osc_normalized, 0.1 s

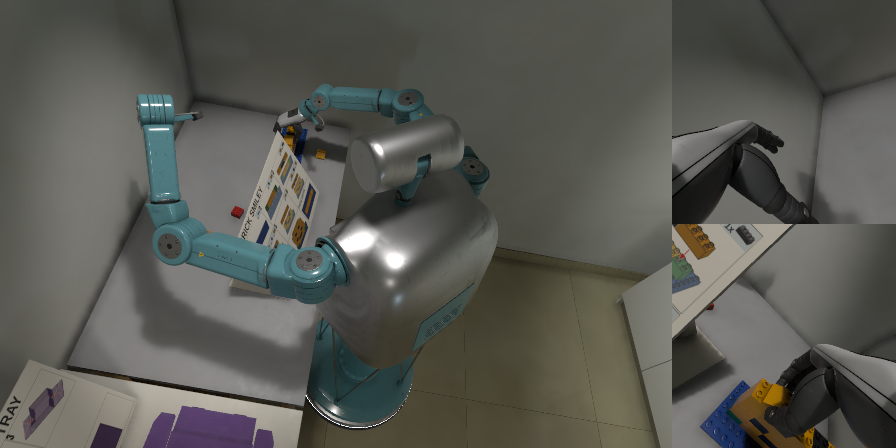R 667 -94 116, 1 0 -100, 66 75 1, 25, tips 16 25 124, 20 65 125, 4 65 125. L 614 330 377, 0 0 -100, -100 0 0, 96, tips 15 12 123, 21 -106 124, 4 -106 125. Base. Camera -225 516 1232, 39 -40 -83, -60 -80 11

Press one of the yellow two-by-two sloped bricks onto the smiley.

[0.000, 0.000, 0.000, 0.000, 0.000, 0.000, 0.79, 0.000, 0.000, 0.000, 0.000, 0.000, 0.000, 0.000, 0.000, 0.000, 0.000, 0.000, 0.000, 0.000, 0.000, 0.000, -1.00, 0.000, 0.000, 0.000, 0.000, 0.000, 0.000, 0.000, 0.000, 0.000, 0.000, 0.000, 0.000]
